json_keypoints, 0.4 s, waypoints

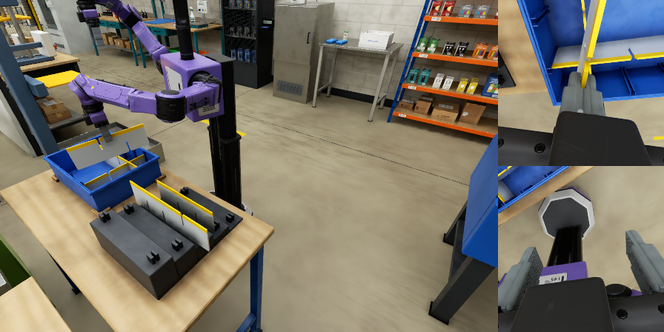R 379 -192 545, 0 0 -100, 0 -100 0, 94. L 490 155 252, -7 -2 -100, 1 -100 1, 3. Base. Camera 547 1238 763, -46 -68 -57, -83 56 -1
{"right": {"points": [378.5, -192.4, 665.0, 378.6, -135.4, 545.1, 378.7, -249.4, 545.0]}, "left": {"points": [498.9, 157.2, 371.2, 490.4, 143.6, 251.7, 490.1, 167.0, 251.3]}, "base": [0.0, 0.0, 0.000]}

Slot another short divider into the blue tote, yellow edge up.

{"right": {"points": [378.4, -192.9, 664.9, 378.5, -135.7, 545.0, 378.6, -249.7, 544.8]}, "left": {"points": [541.2, 65.8, 347.6, 535.4, 53.3, 228.0, 529.0, 72.2, 228.0]}}
